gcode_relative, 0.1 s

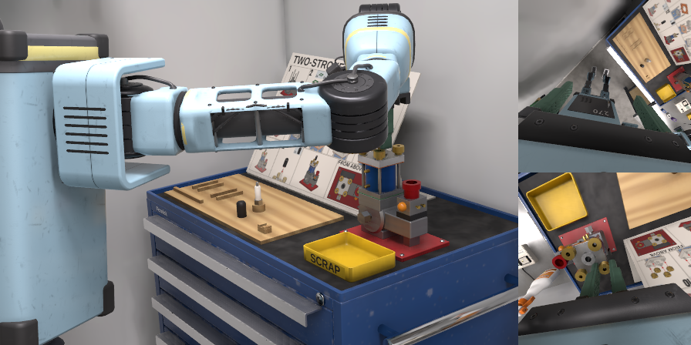R 394 -539 173, 0 0 -100, 66 76 0, 18. L 360 -10 478, 0 0 -100, 0 -100 0, 110. Base. Camera -997 -889 558, 88 37 -29, 37 -93 -6

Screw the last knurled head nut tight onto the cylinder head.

T1 G91 G1 X0.0 Y0.0 Z0.0 A0.0 B0.0 C0.0 S8.8
